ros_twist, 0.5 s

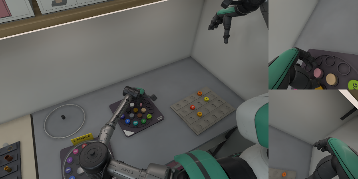R 570 -132 424, 0 0 -100, 100 0 0, 96, tips 15 -12 123, 21 106 124, 4 106 125, -13 107 122, -28 104 102. L 581 220 43, 1 1 -100, -88 47 0, 31, tips 15 -24 124, 24 -70 125, 6 -70 125, -10 -40 65, -22 -39 59. Base. Camera -14 377 821, 66 -14 -73, -24 -97 -3

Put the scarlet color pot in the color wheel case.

right_twist: {linear: {x: 0.000, y: 0.000, z: 0.000}, angular: {x: 0.00, y: 0.00, z: 0.00}}
right_gripper: {position: 0.096}
right_thumb: {thumb_x: 0.000, thumb_y: 0.000, thumb_z: 0.000}
right_index: {index_x: 0.000, index_y: 0.000, index_z: 0.000}
right_middle: {middle_x: 0.000, middle_y: 0.000, middle_z: 0.000}
right_ring: {ring_x: 0.000, ring_y: 0.000, ring_z: 0.000}
right_little: {little_x: 0.000, little_y: 0.000, little_z: 0.000}
left_twist: {linear: {x: -0.055, y: -0.162, z: 0.064}, angular: {x: 0.00, y: 0.00, z: -0.10}}
left_gripper: {position: 0.034}
left_thumb: {thumb_x: -0.001, thumb_y: 0.005, thumb_z: 0.000}
left_index: {index_x: 0.000, index_y: -0.003, index_z: 0.000}
left_middle: {middle_x: 0.000, middle_y: -0.002, middle_z: 0.000}
left_ring: {ring_x: 0.000, ring_y: 0.000, ring_z: 0.003}
left_little: {little_x: 0.002, little_y: 0.000, little_z: 0.003}
cmd_vel: {linear: {x: 0.000, y: 0.000}, angular: {z: 0.000}}
